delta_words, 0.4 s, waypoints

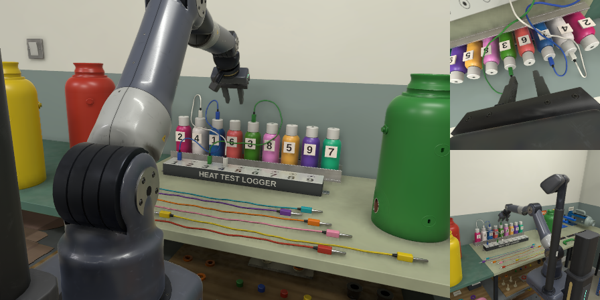R 34 117 1139, 17 75 64, -97 0 26, 36. Base. Camera 375, 1 25 97, 100 -2 0

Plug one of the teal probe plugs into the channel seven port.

R right 70 down 19 near 124 tipnear 18 ccw 6 tipright 18 B500500500
